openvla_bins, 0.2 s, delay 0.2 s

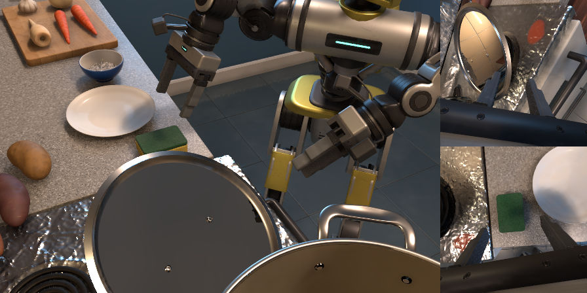R -92 -95 911, -40 82 41, -55 -58 60, 86. L 145 34 785, -80 56 22, 43 28 86, 43. Camera 638, 3 -76 -65

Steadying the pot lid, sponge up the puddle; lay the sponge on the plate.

130 132 129 125 131 135 199 127 134 129 130 115 130 100
